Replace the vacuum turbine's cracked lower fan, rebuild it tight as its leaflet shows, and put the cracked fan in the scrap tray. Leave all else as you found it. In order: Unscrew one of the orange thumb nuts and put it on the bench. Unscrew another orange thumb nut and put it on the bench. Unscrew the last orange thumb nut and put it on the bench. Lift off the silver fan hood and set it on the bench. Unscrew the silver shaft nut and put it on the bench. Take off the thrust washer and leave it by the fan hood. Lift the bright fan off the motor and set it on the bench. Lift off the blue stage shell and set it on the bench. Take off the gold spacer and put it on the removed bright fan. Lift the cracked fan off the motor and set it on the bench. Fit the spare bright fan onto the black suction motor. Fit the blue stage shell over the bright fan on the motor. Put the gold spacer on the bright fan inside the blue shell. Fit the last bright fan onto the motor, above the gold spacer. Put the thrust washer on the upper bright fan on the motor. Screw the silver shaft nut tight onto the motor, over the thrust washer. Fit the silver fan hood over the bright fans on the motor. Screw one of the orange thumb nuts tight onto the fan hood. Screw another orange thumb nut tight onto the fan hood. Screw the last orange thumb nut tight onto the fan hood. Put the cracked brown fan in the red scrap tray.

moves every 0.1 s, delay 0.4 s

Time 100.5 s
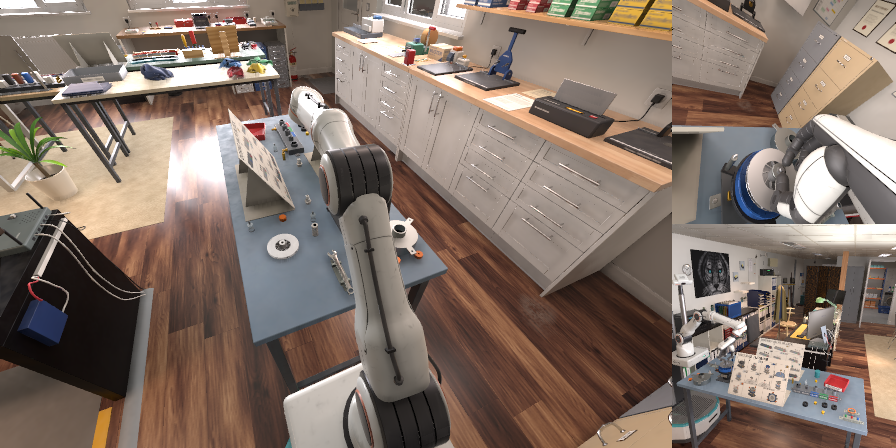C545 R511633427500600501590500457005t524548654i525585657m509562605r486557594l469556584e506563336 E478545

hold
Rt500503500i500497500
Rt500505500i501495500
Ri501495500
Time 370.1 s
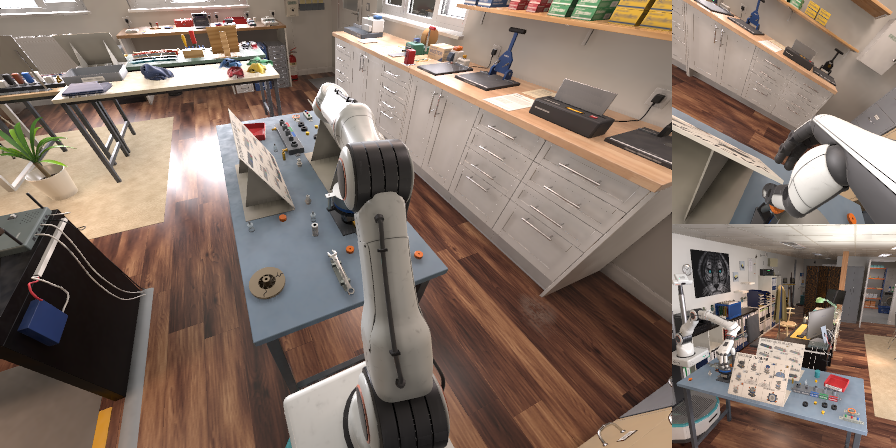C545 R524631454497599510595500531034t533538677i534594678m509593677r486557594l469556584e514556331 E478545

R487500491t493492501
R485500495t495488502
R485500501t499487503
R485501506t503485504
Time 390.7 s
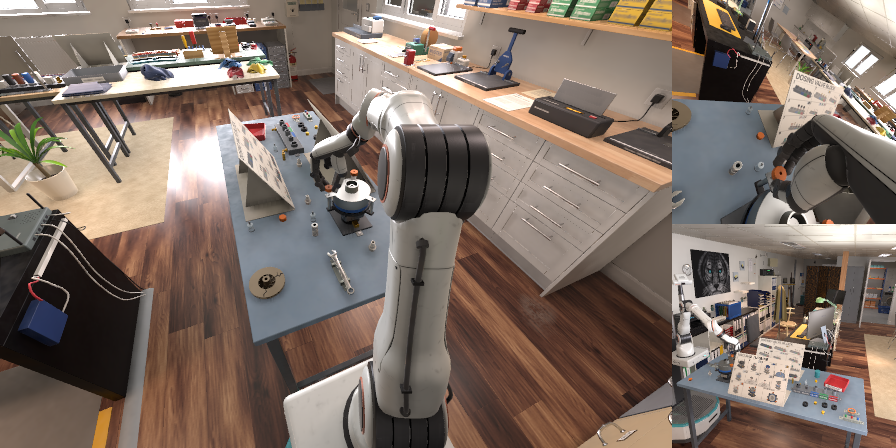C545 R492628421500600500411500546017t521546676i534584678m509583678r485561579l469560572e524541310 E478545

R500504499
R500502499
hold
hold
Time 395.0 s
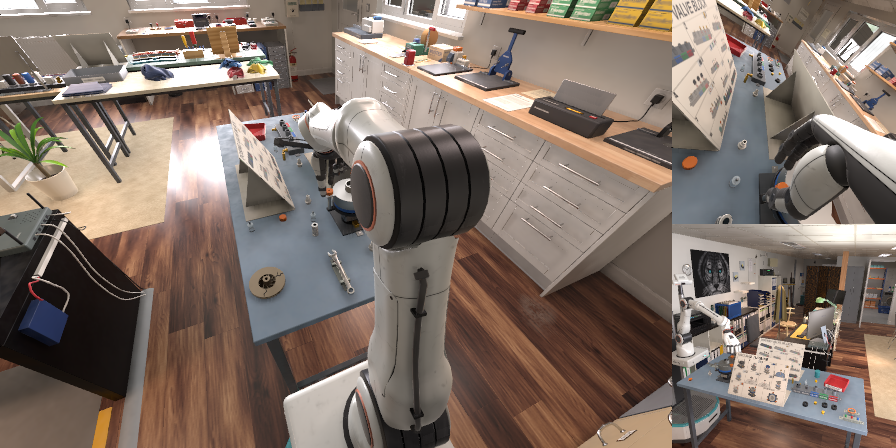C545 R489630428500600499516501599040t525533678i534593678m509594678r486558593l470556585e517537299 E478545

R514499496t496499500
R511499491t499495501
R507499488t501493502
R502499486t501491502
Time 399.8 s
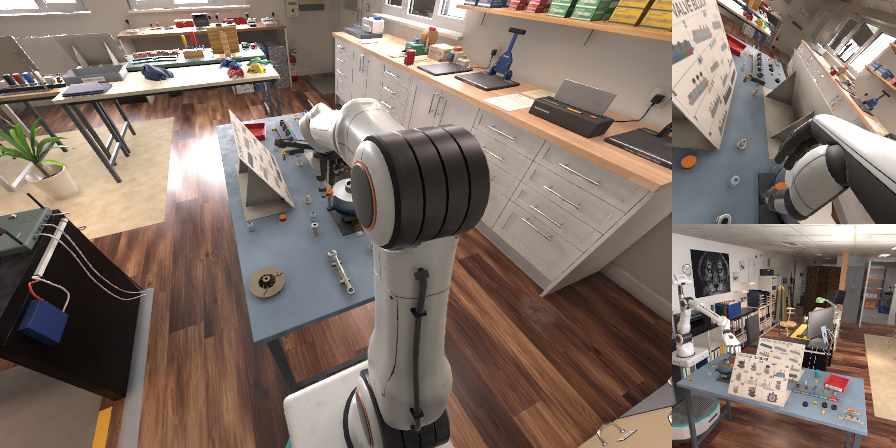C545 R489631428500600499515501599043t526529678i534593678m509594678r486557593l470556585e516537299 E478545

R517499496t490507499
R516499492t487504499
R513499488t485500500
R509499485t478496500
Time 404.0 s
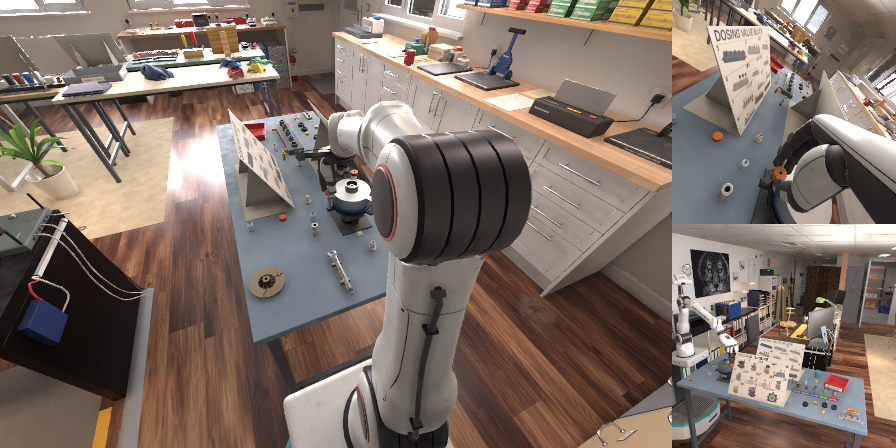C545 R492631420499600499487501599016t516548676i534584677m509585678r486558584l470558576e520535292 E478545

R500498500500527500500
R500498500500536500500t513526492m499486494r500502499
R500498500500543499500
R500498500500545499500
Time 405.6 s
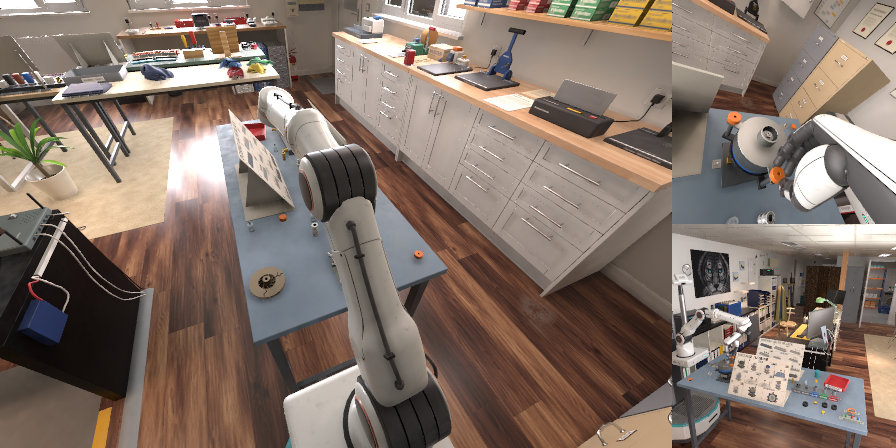C545 R492631419501600501592500461007t508555673i534585677m508581676r486561579l469559572e499562333 E478545

Rt515511497i498493498m500497498r500499502l501499502
Rt512496501i499502499m500506500r500495505l502496504
Rt510485503i500508501m500513502r500497512l501497510
Rt511483503i500509500m500513502r500498507l500498506
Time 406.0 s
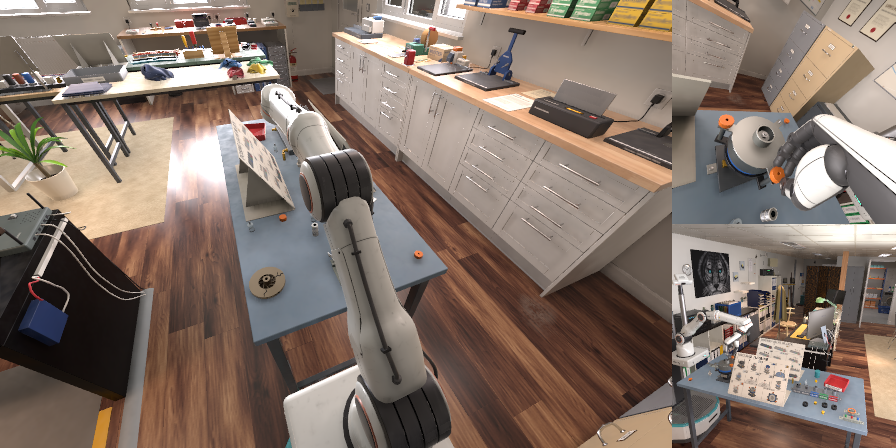C545 R492631420500600501591500458006t508556673i534585677m508581676r486561579l469559572e499562333 E478545

Rt514484503i500508501r500500504l500500504
Ri500503500r500500503l500500503
Rt503499500
Rt499502500r500500503
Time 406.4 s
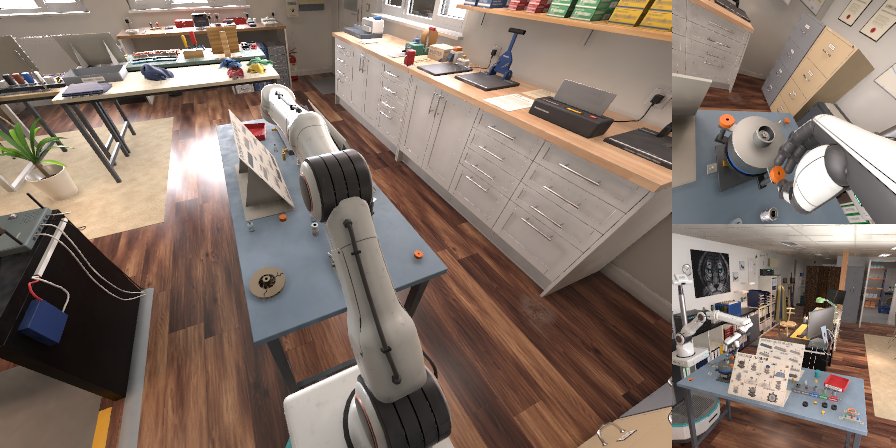C545 R492631420501600501591500458028t516543676i534592678m508592677r486558589l470555581e499563333 E478545

Rt498503500r500500502l501500502
hold
hold
R501491499t500499500i500501500m500501500
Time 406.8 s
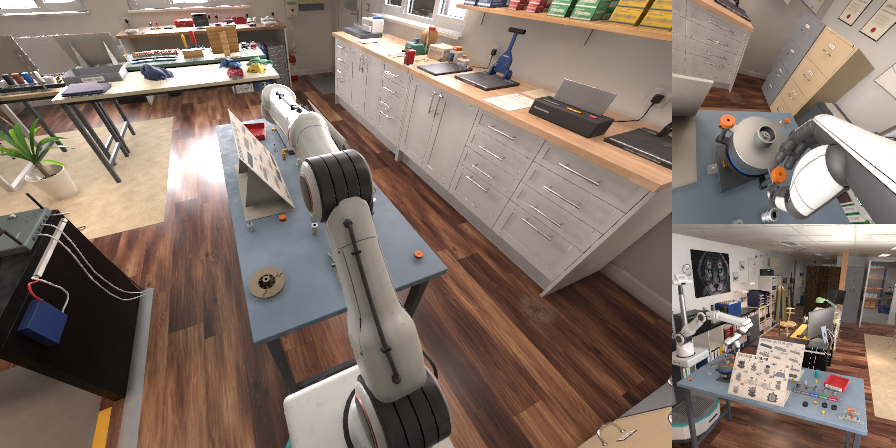C545 R492631420500600500591500458037t523537676i534595678m509595678r486558592l469555583e499563333 E478545

R502482499
R505480497500498500500
R510483494500496500500
R516489490500494500500
R523495487500491500500
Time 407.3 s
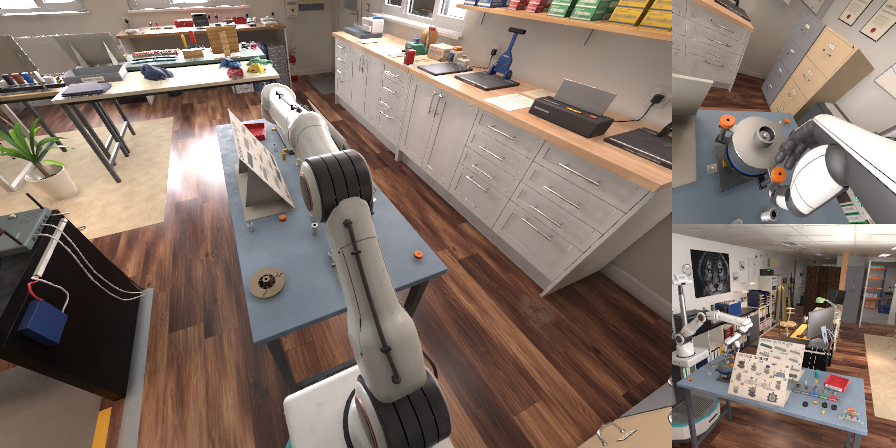C545 R492628420500600500591500458036t522538677i534595678m509596678r486557594l470555585e499562333 E478545

R532499483500487500500
R538501479500484500500
R541505477500483500500
R543509476500482499500
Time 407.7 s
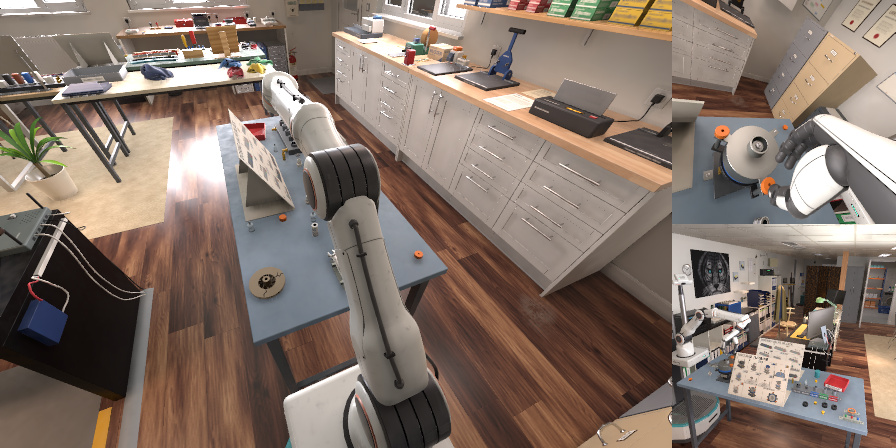C545 R497623417500600500594500465038t522537677i534596678m509596678r486557594l470555585e503554326 E478545

R543513476500483499500
R541517477500483499500
R540522478500483499500
R539524478500484499500
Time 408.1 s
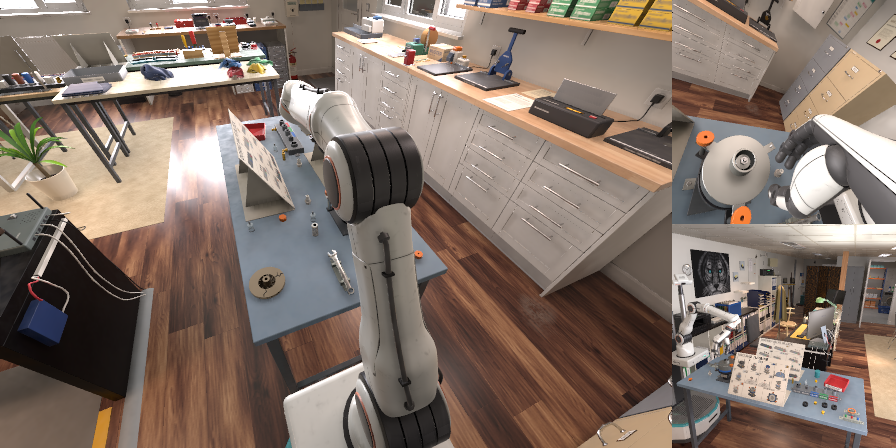C545 R514625408499600500599501489038t522537677i534596678m509596678r486557594l470555585e513541308 E478545

R539526478500485499500
R538526478501485499500
R539526478501484499500
R539525478501484499500
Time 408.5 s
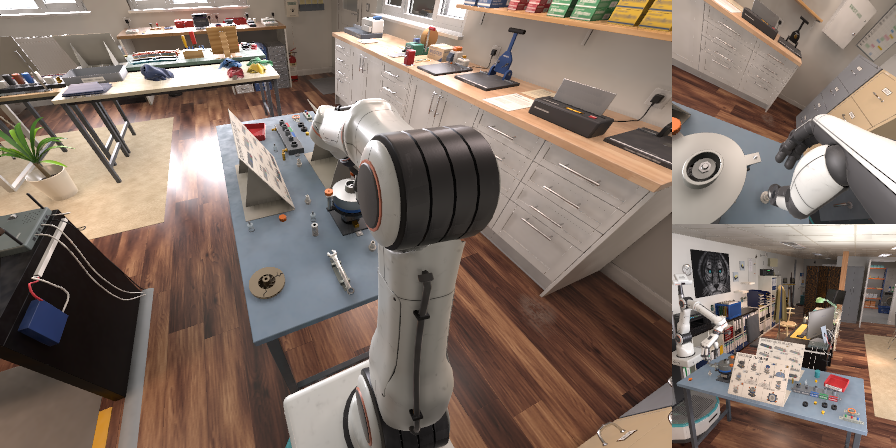C545 R531634399499600500599501516038t522537677i534596678m509596678r486557594l470555585e520535292 E478545

R538525479501485499500
R537524480500485498500
R532521482500487498500
R525516486501490499500
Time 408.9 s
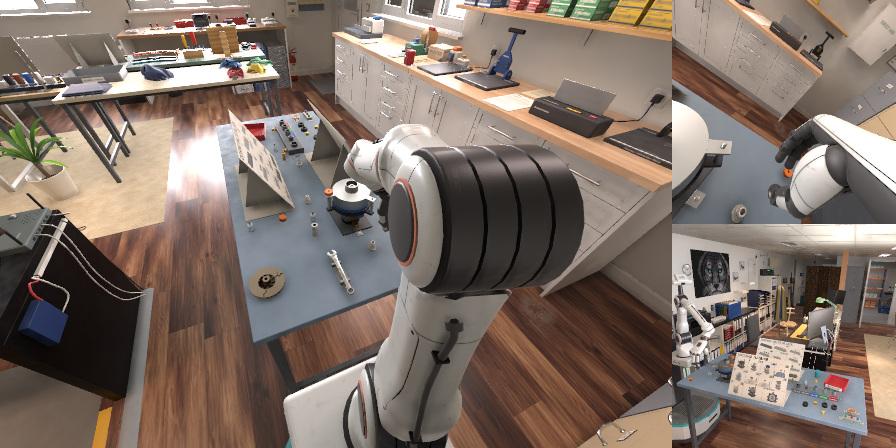C545 R548646390498600500592502540038t522537677i534596678m509596678r486558594l470555585e524533280 E478545

R516512491501494499500
R509508495501497499500
R504505498
hold
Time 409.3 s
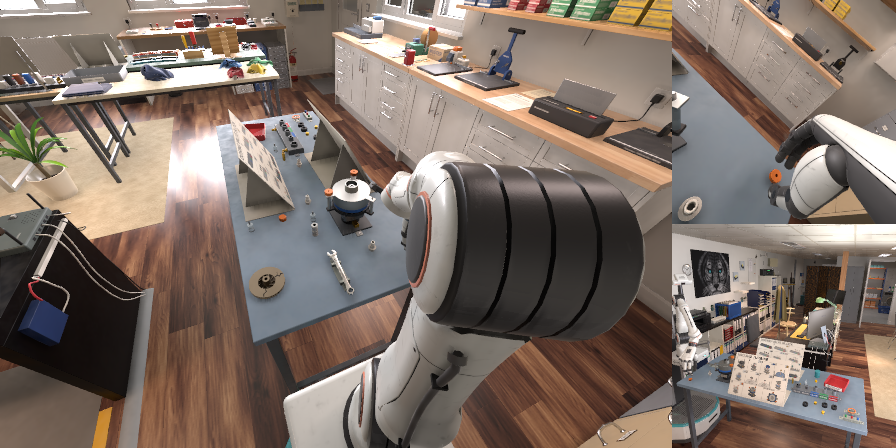C545 R563656382499600499581502558038t522537677i534596678m509596678r486558594l470555585e525532276 E478545

R500499500
hold
hold
hold
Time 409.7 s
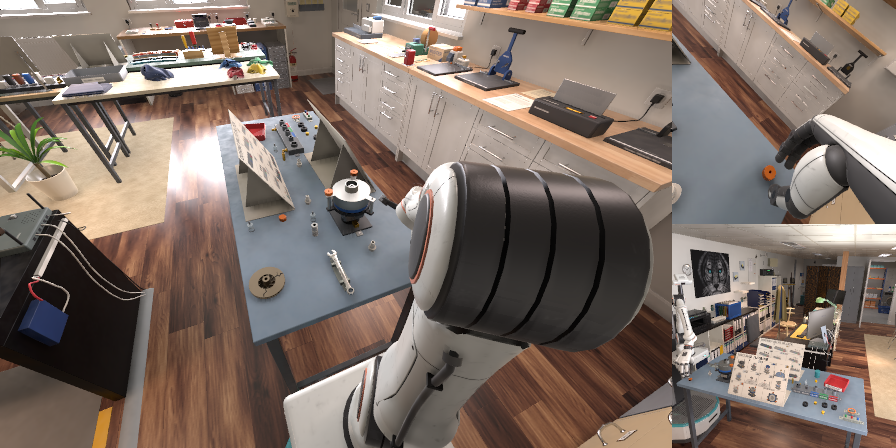C545 R566660380499600500578501562038t522537677i534596678m509596678r486558594l470555585e525533276 E478545

hold
R501500501
hold
hold
hold
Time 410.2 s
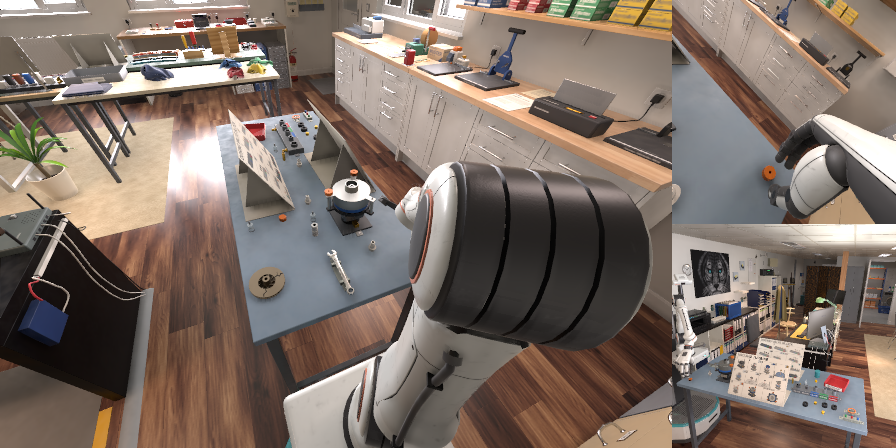C545 R566660380499600500579500562038t522537677i534596678m509596678r486558594l470555585e525533276 E478545

R498503504
R497508508
R498513507
R499514503
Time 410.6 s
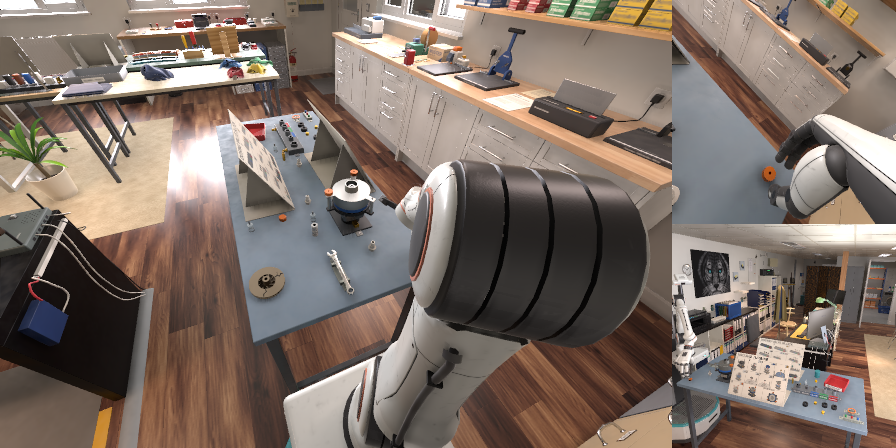C545 R566660381499600500579500562038t522537677i534596678m509596678r486558594l470555585e525533277 E478545

R499512500
R500509500
hold
R500500499
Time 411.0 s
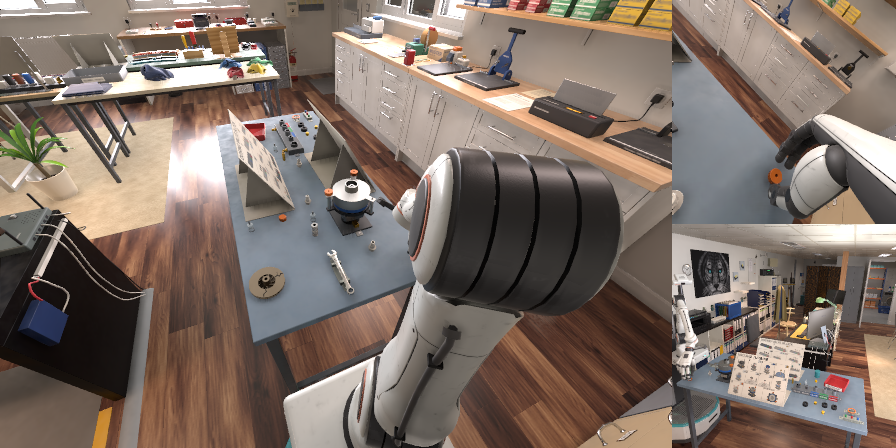C545 R566665383499600500579501562038t522537677i534596678m509596678r486558594l470555585e526533283 E478545

hold
hold
R500500500t500503500i500498500m500498500
Rt500505500i500496500m500495500
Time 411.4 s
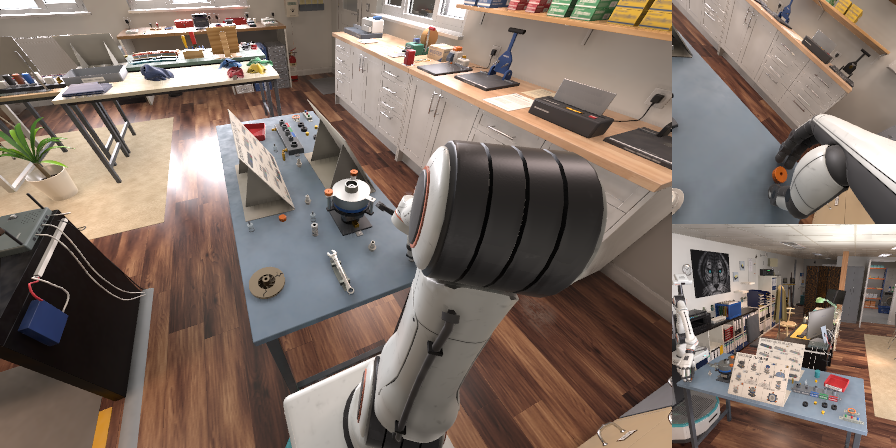C545 R566667384499600500579500562038t522537677i534596678m509596678r486558594l470555585e527533284 E478545

Ri500496500
Rt500504500i500496500m500495500
Rt500504500i500496500m500495500
Ri500496500m500495500
Rt499504500i500496500m500495500
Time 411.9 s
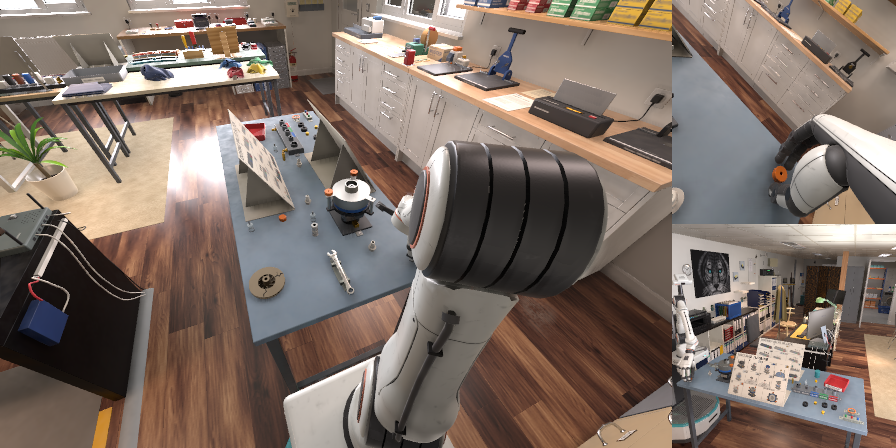C545 R566667384499600500579500562030t522541677i534593678m509592678r486558594l470555585e527533284 E478545

Rt499504500i500496500m500495500
Rt499499500i500496500m501500500
Ri500495500
Rt500503499i500499500m500498499
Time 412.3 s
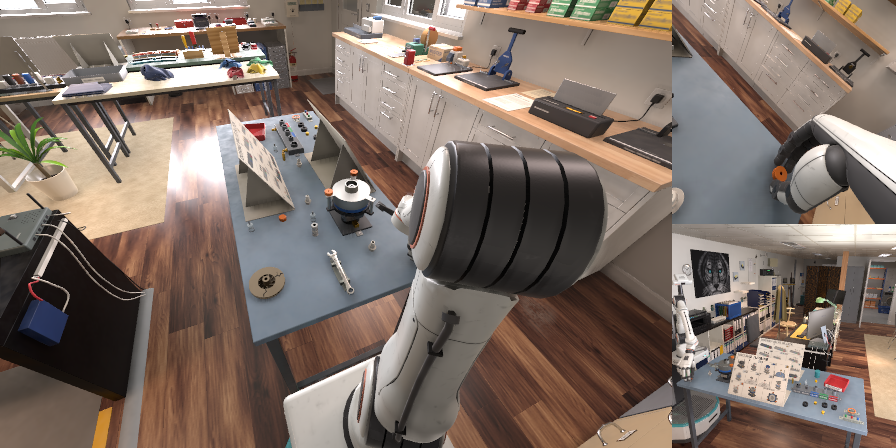C545 R566667384499600500579500562021t522545677i534588678m508587678r486558594l470555585e527533284 E478545

Rt501511497i499498499m499494498r500500498l500500498
Rt502517496i499497498m499492497r500500496l501500496
Ri499495498r500500496
Ri499494498r500500496l501501496
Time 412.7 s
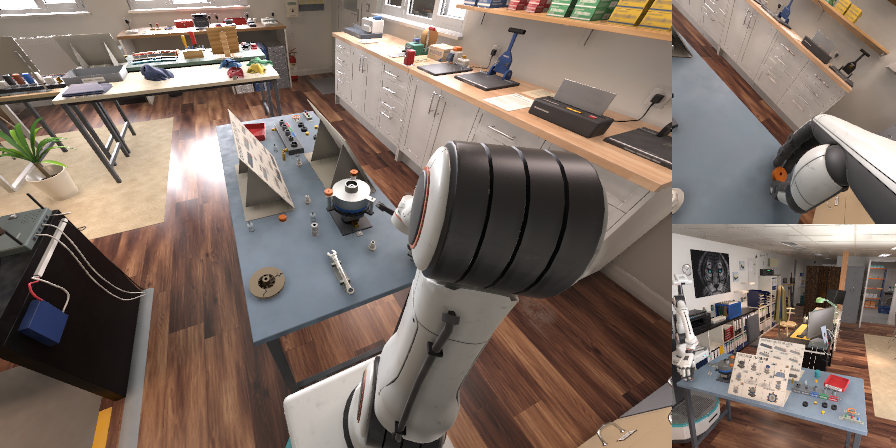C545 R566667384499600500579500562021t521543677i534584678m509586678r486558594l470555585e527533284 E478545

Rt500513496i499493498m500492497r500500496l501501496
Rt500514496r500500496
Rr500501496l500501497
Rr499501496l500501497
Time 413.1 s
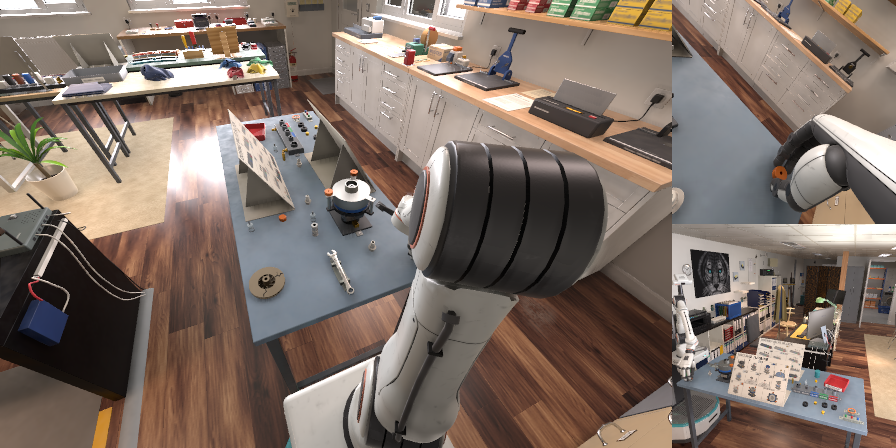C545 R566667383499600500579500562017t522547676i534586678m509585678r486557589l470556581e527533284 E478545

R500498500t500515496m500491497r499501496l500501497
R499490501500499500500i499493498r499501496l500501497
R497482502500497500500t500516495
R494478506500492499500t500517495i498492498m499491496r500502498l500501498
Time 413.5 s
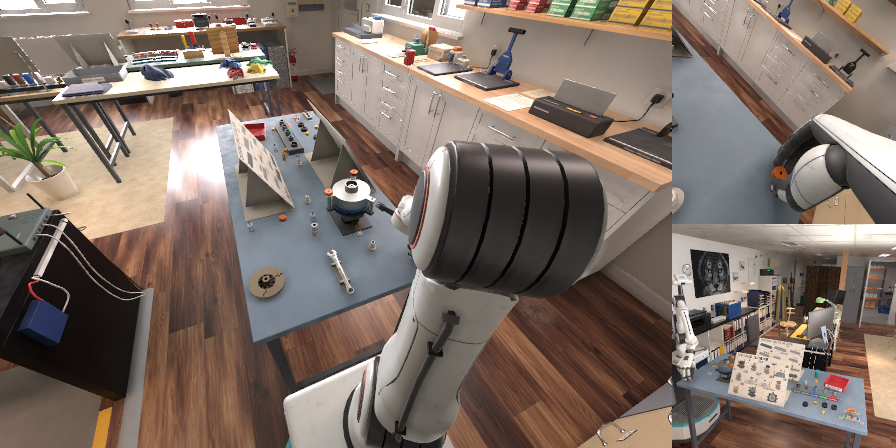C545 R566667384499600500579500562017t522547676i534585678m509585678r486558584l470557576e527533284 E478545

R490480510500487500500m499490496l500501499
R487480513499483500500i498492497r500502499
R485478515500481500500t500518495
R484477515500480501500
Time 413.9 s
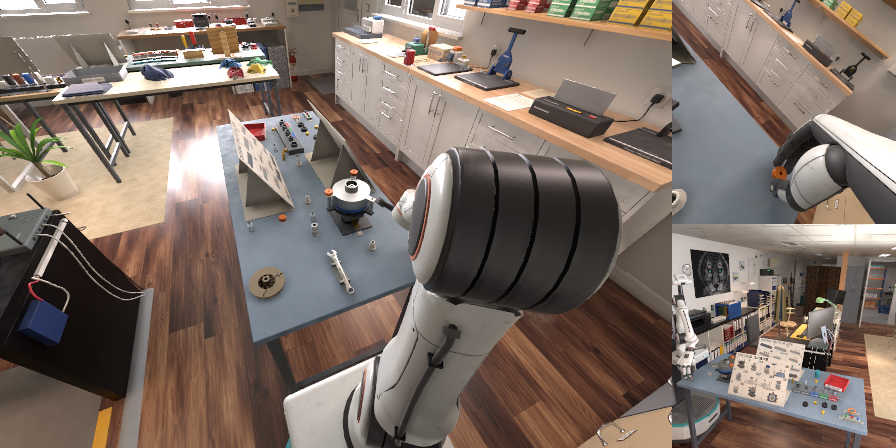C545 R564661385500600500575500566017t522547676i534585678m509585678r486559581l469558573e525533280 E478545

R486479515500481501500
R487479515500482501500
R486480514500482501500
R486480514501482501500
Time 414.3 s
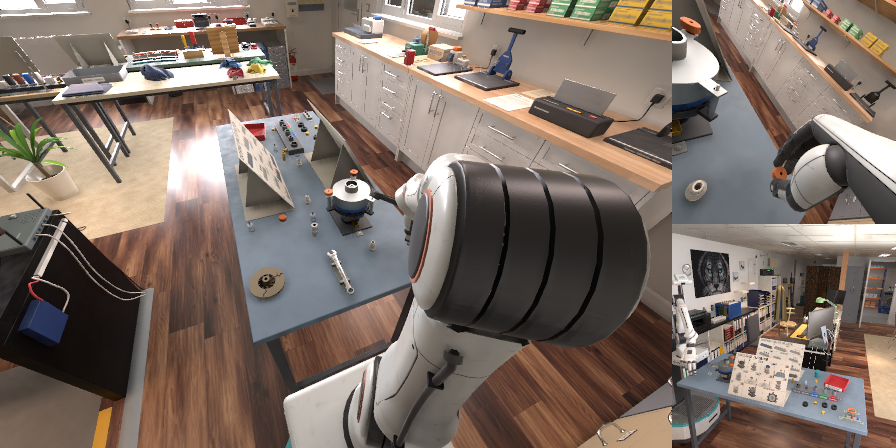C545 R558652391500600499554500584017t522547677i533585678m509585678r486561580l469559572e525532276 E478545

R486480514501482501500
R485479515500481501500
R483477517500479501500
R482475518500477502500
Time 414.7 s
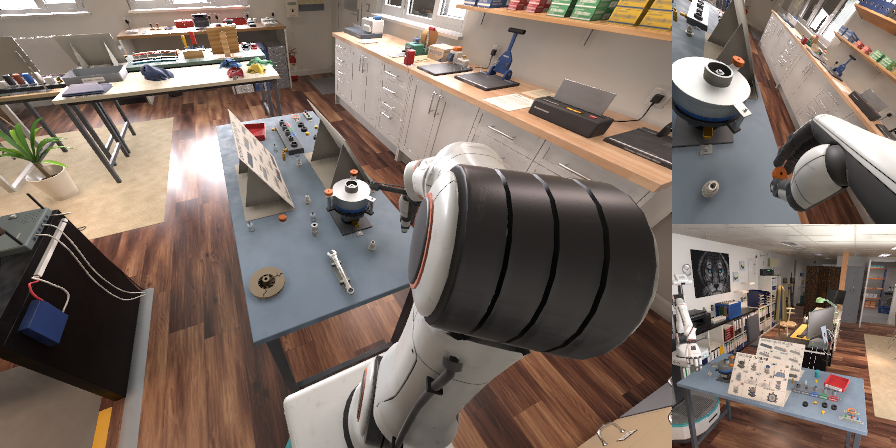C545 R552643397501600499529500596017t522547677i533585678m509585678r486561580l469559572e525532275 E478545

R481473519500476502500
R479472521501474502500
R479479521500474502500
R481488519500476502500
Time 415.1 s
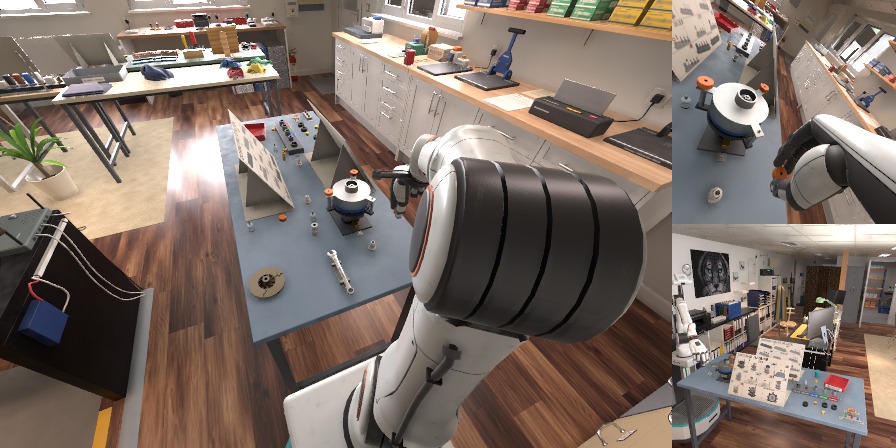C545 R545633405501600499497501600017t522547677i533585678m509585678r486561580l469559572e526533279 E478545

R484496517500479502500
R487500513500483502500
R491505509500489502500
R495510504500494501500
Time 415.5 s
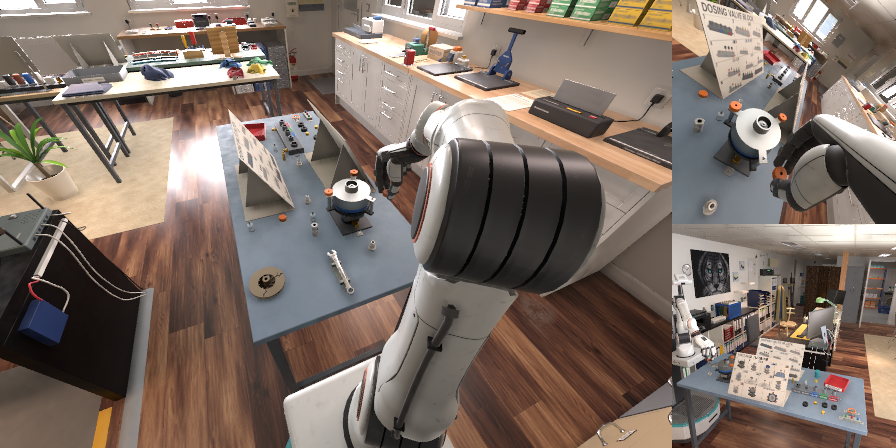C545 R536624413501600500460501592017t521547677i533585678m509585678r486561580l469559572e528534289 E478545

R497509501500497501500
R499504500
hold
hold
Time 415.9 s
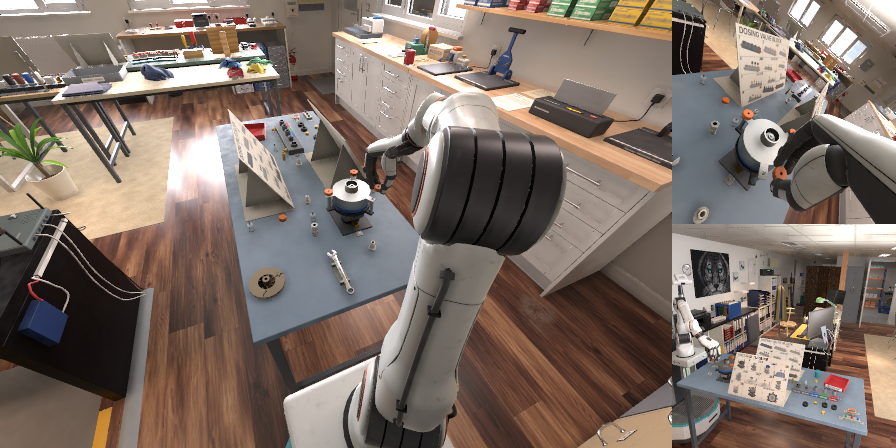C545 R531626418501600500443501582017t521547677i533585678m509585678r486561580l469559572e530536297 E478545

hold
hold
Rt500518494m500489495
R499499498
hold
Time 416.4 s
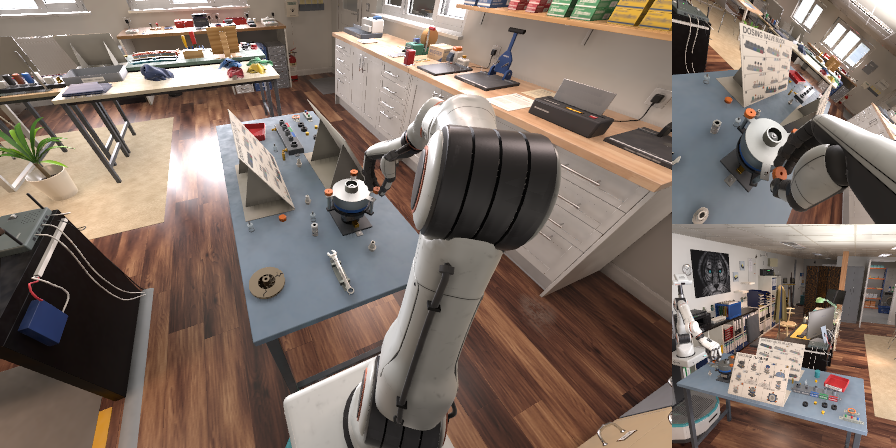C545 R531627418500600500442500582017t521547677i533585678m509585678r486561580l469559572e530537298 E478545

hold
R496500496
R492500493
R491499493
R494499495
R497501497
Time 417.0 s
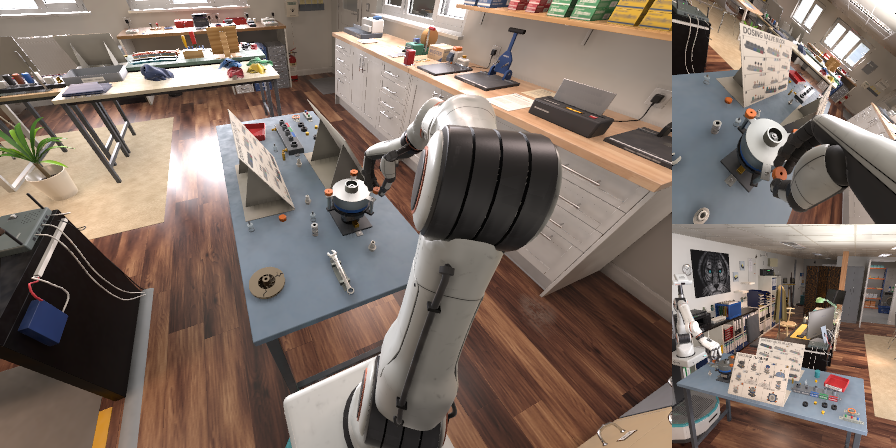C545 R531627418500600500443500582017t521547677i533585677m509585678r486561580l469559572e530536297 E478545

R499502498
R500504499
R501505499
R501506499
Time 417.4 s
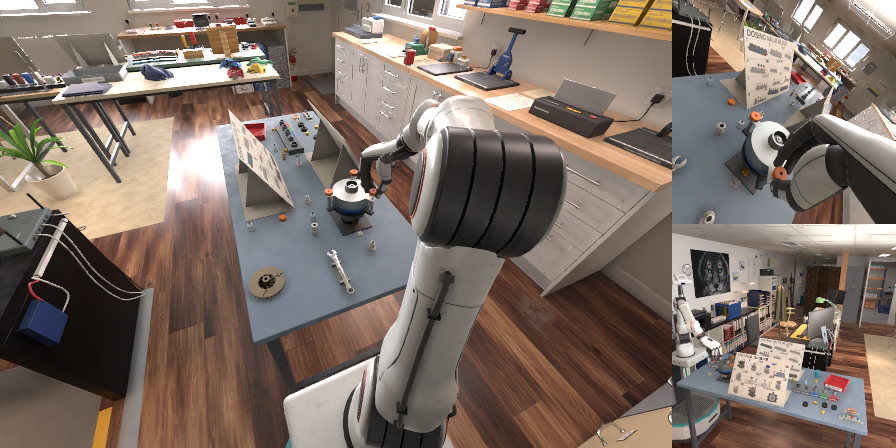C545 R528628415500600500442500582017t521547677i533585677m509585678r486561580l469559572e529536295 E478545

R500505499
R500503499
R500501499
hold
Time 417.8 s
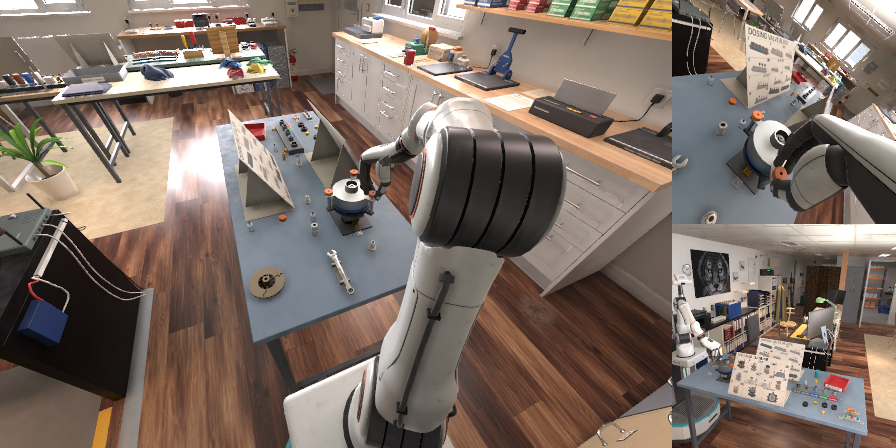C545 R528630415500600500443500582017t521547677i533585677m509585678r486561580l469559572e529536295 E478545

hold
R500501499500510500500
R500501499500521500500
R499501499500524499500
R499501499500524499500
R499500499500524500500
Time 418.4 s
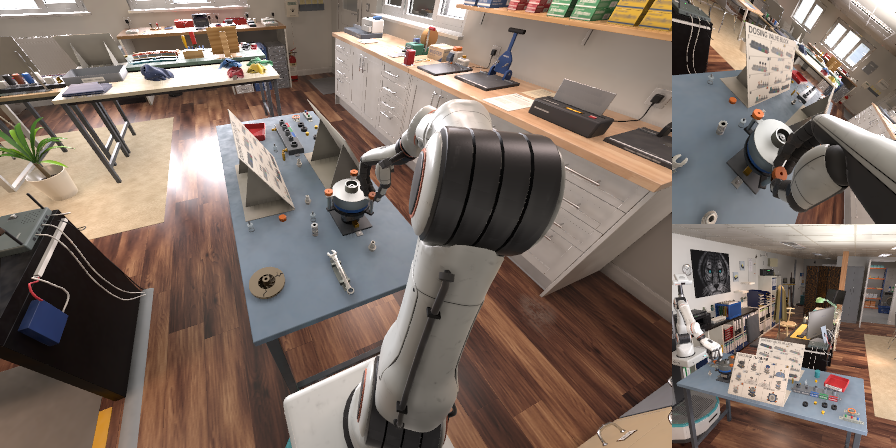C545 R527631415500600500444500583017t521546677i533584677m509585678r486561580l469559572e529535294 E478545

R499500499501522500500
R499500499501520499500
R498500499500519499500
R498500499500520499500
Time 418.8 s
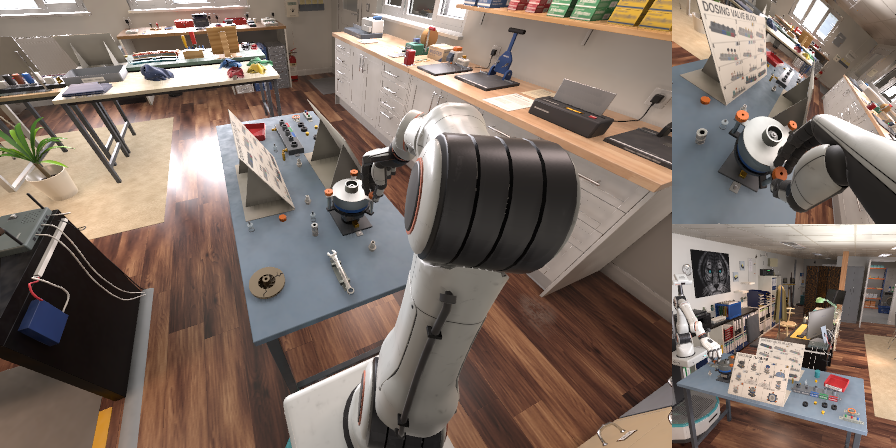C545 R528631415499600499477501597017t521547676i533584677m509585678r486561580l469559572e526534287 E478545

R498500499500520499500i499494498
R498500500500521499500
R498500500500523500500
R498500500500524500500
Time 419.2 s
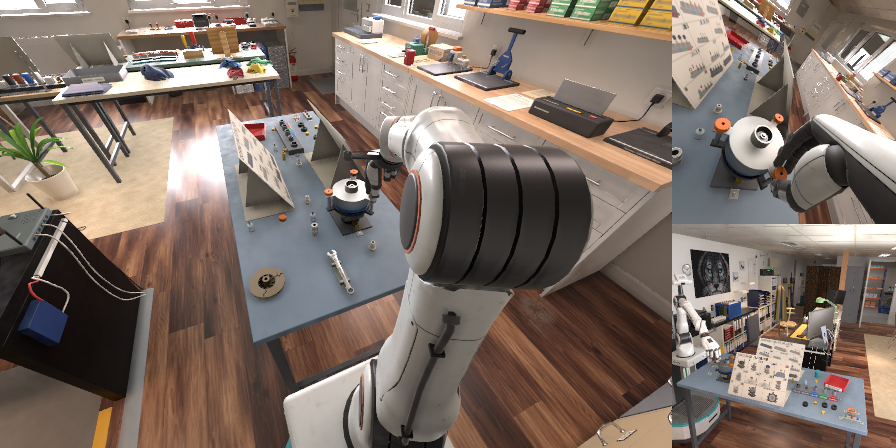C545 R527631415499600499508501600017t520546676i533584677m509585678r486561580l469559572e524533284 E478545

R498500500500524499500
R498500500500519499500
R498500500500510499500
hold
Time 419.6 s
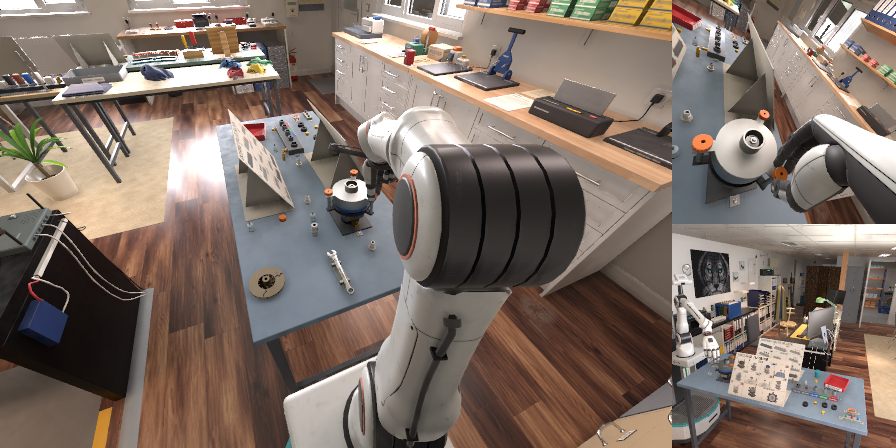C545 R527631415499600500541501591017t520547676i533584677m509586678r486561580l469559572e523534286 E478545

hold
Rt502515496i499495499m499490496
Rt501506499i500498500m500496499
Rt500499500i500501500m500501500
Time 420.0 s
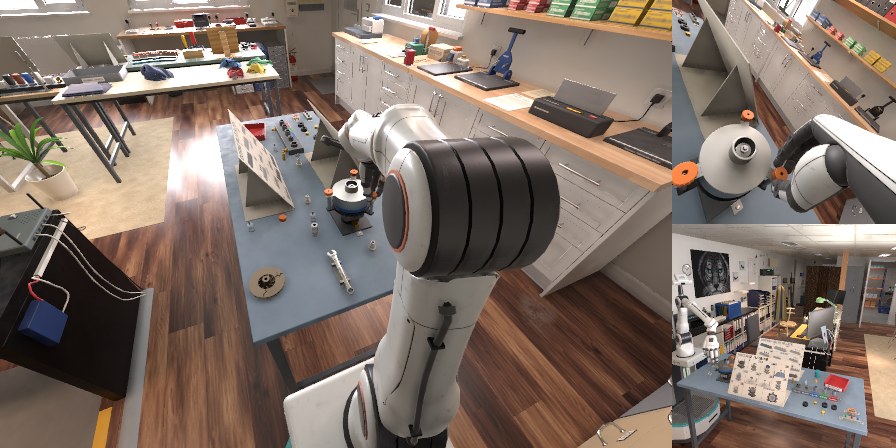C545 R527631415500600500560500580017t520547676i533584677m509586678r486561580l469559572e522534288 E478545

Rt500499500
Rt500498500i500502500m500502500
Rt500498500i500502500m500502500
Rt500495500i500505500m500506500r500499501l500499501
Rt501495500i500506500m500507499r500499502l501497504
Rr500497509l501497508
Rt502499500m500501500r500500507
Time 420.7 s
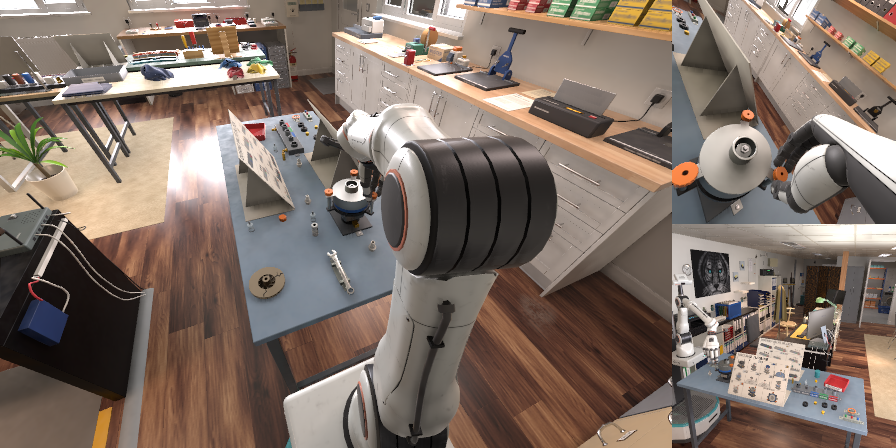C545 R527631415500600500560500580022t519544677i534586678m509588678r486561580l469559572e522534288 E478545

R501499500i500501500r500499504l501500503
R505497504r500500503l501500502
R510496508l500500502
R506497510r500500503
